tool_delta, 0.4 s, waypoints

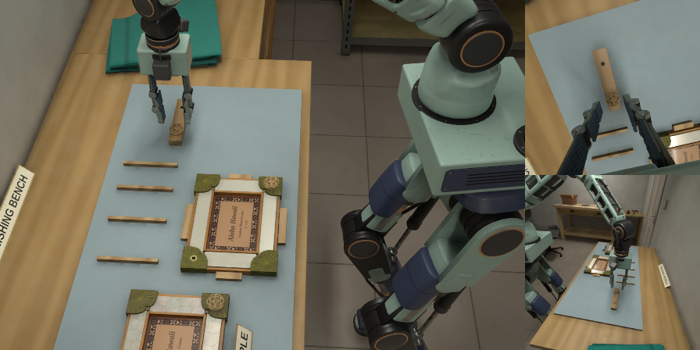R -195 956 1050, 0 100 0, 100 0 -6, 43. Base. Camera 1037, -1 74 67, 100 1 0

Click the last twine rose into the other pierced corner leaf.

R499501528501500501500 B500500500
